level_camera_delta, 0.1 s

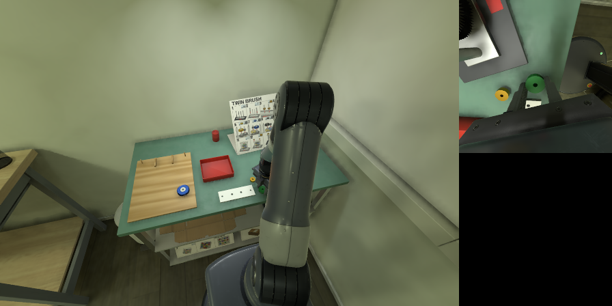R 157 708 446, 0 100 0, 58 0 -82, 37. Base. Head -16 46. Camera 1543, 0 72 69, 100 0 0

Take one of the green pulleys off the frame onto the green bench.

R500500500500500500515 B500500500 E499500
